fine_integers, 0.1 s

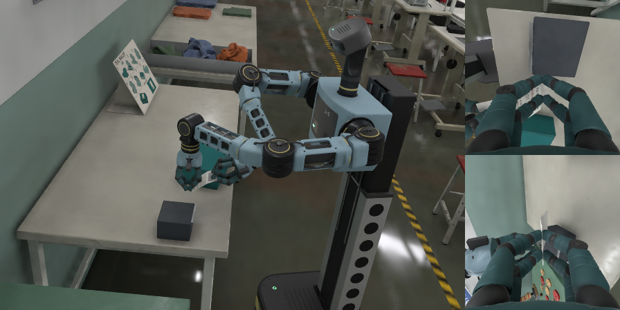R 480 11 946, 87 -15 -47, -46 7 -88, 0, tips 19 -6 130, 19 5 130, -19 6 130, -19 -5 131. L 578 45 935, 0 -1 -100, 99 -17 0, 0, tips 18 6 131, 19 -7 131, -19 -5 131, -19 7 131. Base. Camera 758 1389 1807, -20 -85 -48, -98 19 8
48009,1100,94569,-14494,17070,-10332,0,1854,-614,12978,1857,489,13024,-1857,555,13022,-1857,-538,13057,57817,4549,93471,23905,20223,-77,0,1845,566,13099,1857,-697,13106,-1857,-517,13144,-1857,730,13106,0,0,0

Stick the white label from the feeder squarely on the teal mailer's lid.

48038,370,94568,-14449,17087,-10257,0,1855,529,12427,1857,-1414,11924,-1857,-1381,11919,-1857,1646,11761,57812,3815,93504,23960,20264,17,0,1845,367,12998,1857,-242,12898,-1857,0,12932,-1857,332,12906,-448,-4181,-549
